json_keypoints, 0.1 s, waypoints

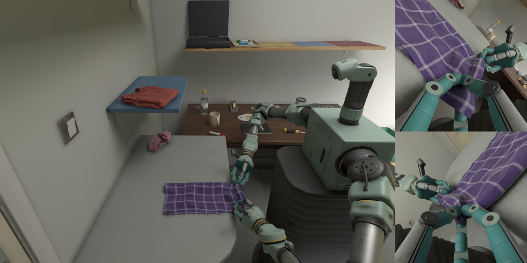R 385 -69 817, 33 90 -28, 21 -36 -91, 1, tips 0 -8 148, 8 5 149, -7 5 149. L 392 63 806, 35 -90 -27, -20 -35 91, 0, tips 0 5 148, 6 -2 149, -9 -7 149. Base. Camera 521 768 1543, 5 -88 -48, -100 -5 -2
{"right": {"points": [344.9, -176.9, 850.7, 382.8, -65.0, 826.9, 387.1, -72.5, 807.8], "thumb": [0.0, -7.8, 147.9], "index": [7.8, 4.7, 149.1], "middle": [-7.3, 4.7, 149.2]}, "left": {"points": [349.9, 170.5, 838.0, 390.1, 59.4, 814.8, 394.2, 66.5, 796.6], "thumb": [0.0, 5.5, 147.8], "index": [5.8, -2.2, 148.9], "middle": [-9.3, -6.6, 149.1]}, "base": [0.0, 0.0, 0.000]}

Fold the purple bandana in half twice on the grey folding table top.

{"right": {"points": [345.1, -177.0, 850.6, 378.8, -58.3, 844.1, 391.0, -79.6, 789.9], "thumb": [0.0, 19.5, 129.5], "index": [-27.1, -16.1, 118.3], "middle": [27.9, -16.3, 118.4]}, "left": {"points": [349.8, 170.7, 837.8, 386.0, 52.3, 833.6, 398.4, 74.0, 777.6], "thumb": [0.0, -21.3, 129.0], "index": [-29.0, 16.7, 118.0], "middle": [27.2, 15.5, 118.2]}, "base": [-0.1, -0.1, 0.000]}
